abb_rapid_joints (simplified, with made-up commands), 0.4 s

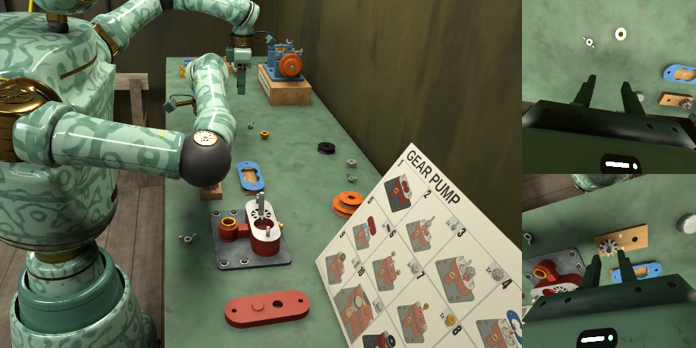R joints 92 13 -79 111 -138 125 46, 386 3 96, 0 1 -100, -12 99 1, 30. L joints 139 60 -124 107 140 -103 75, 466 332 162, -1 0 -100, 4 -100 0, 46. Torso joints 271. Base. Camera 438 -941 607, 7 86 -50, 100 -5 4
T_ROB_R: MoveAbsJ [92.3,12.7,-79.3,111.2,-138.4,125.5,46.3], v10, fine, tool0;
T_ROB_R: g_MoveTo 30.3;
T_ROB_L: MoveAbsJ [139.1,60.0,-124.4,107.5,140.1,-103.1,75.3], v10, fine, tool0;
T_ROB_L: g_MoveTo 46.2;
Set_torso [271.2];
Set_base [0.0,0.0,0.0];

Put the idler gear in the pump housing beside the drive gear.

T_ROB_R: MoveAbsJ [89.8,13.2,-80.8,111.0,-140.3,123.7,46.4], v60, fine, tool0;
T_ROB_L: MoveAbsJ [139.3,60.0,-124.4,107.5,140.3,-103.2,75.3], v10, fine, tool0;
